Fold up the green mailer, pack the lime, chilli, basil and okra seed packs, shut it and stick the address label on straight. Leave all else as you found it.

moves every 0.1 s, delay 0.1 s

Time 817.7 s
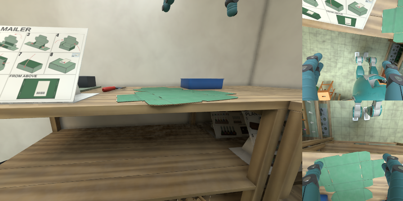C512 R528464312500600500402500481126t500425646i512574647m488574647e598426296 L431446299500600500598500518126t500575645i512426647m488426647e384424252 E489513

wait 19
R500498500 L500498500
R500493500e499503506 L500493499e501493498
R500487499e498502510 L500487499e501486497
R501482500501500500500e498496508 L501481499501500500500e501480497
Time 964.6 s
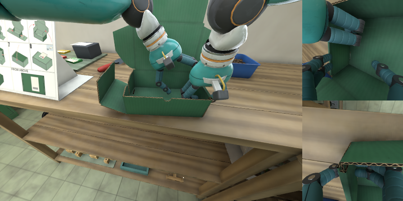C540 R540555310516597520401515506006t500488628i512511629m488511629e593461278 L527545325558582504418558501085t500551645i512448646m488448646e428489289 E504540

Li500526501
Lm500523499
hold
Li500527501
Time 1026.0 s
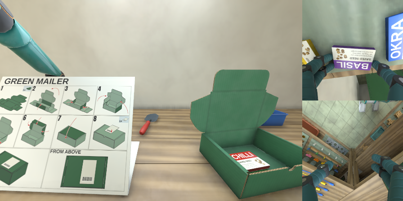C515 R590529215513599512431500573084t500448645i512549647m488549647e600452138 L371563387481598509471503404082t500551645i512450646m488452647e401466322 E546516

Lt500498501i500504501m500504500
Lt500492501i500506501m500507500
Lt500488500i500507500m500508500
Lt500485499i500512499m500512499
Li500513499m500513499
Lt500486499
Li500512500m500513499
L501498499
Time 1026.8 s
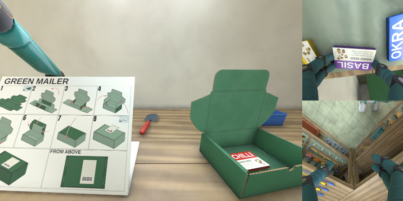C515 R590529215513599512431500573084t500448645i512549647m488549647e600452138 L371563387481598510471504404079t500550646i512453646m488454646e401466321 E546516

L502481499
L502460500
L504448500t500484499i500516499m500507500
L508446500
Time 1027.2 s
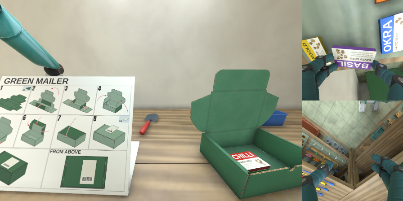C515 R590529215513599512431500573084t500448645i512549647m488549647e600452138 L372552387481598509470503405076t500549645i512453647m488459646e398461318 E546516

L519451498
L530457496
L540465494
L546473492
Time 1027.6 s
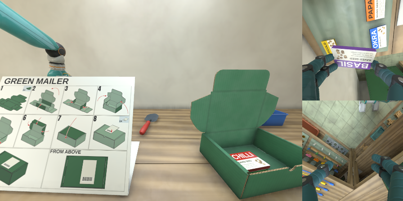C515 R590529215513599512431500573084t500448645i512549647m488549647e600452138 L381532386481598509471503404075t500549645i512453647m488459646e392452310 E546516

L550480490499503500500
L552483490499506500500
L552484490500508500500
L552483491500509500500
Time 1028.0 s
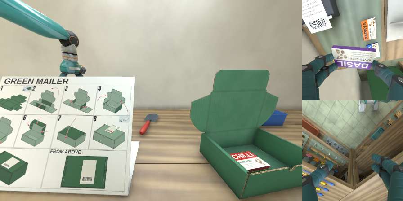C515 R590529215513599512431500573084t500448645i512549647m488549647e600452138 L403523381481598510465503406075t500549645i512453647m488459646e390449307 E546516

L552483490499510499500
L552484490499510499500
L551484491500510500500
L553484490500510500500
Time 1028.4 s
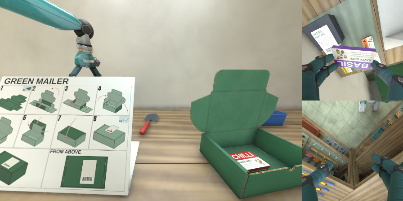C515 R590529215513599512431500573084t500448645i512549647m488549647e600452138 L425516377483598513452503412075t500549645i512453647m488459646e392448309 E546516

L552484490499510500500
L552485489499510500500
L552486487500509500500
L551487485500509500500
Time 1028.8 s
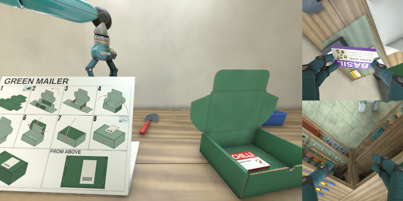C515 R590529215513599512431500573084t500448645i512549647m488549647e600452138 L448509372485598515439503421075t500549645i512453647m488459646e398450315 E546516

L551489483500510499500e524499515
L550490481500510499500
L550490479500510500500
L550494478499510500500
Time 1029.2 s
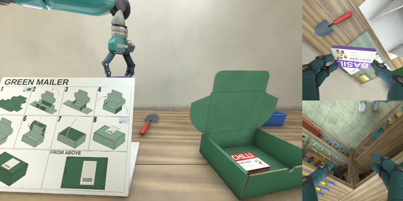C515 R590530215513599512431500573084t500448645i512549647m488549647e600452138 L470504365487598518429503430075t500549645i512453647m488459646e408451322 E546516

L551493478499510500500
L551492478500509500500e536497513
L550492477500509500500
L548493474500510500500
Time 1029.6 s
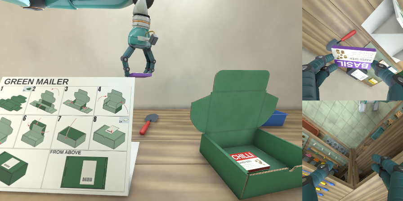C515 R590529215512599512431500573084t500448645i512549647m488549647e600452138 L492501355489598519419503441075t500549645i512453647m488459646e423450328 E546516

L546495471500510499500
L543498467500510499500
L539500461499510500500e535496502
L535502457500510500500
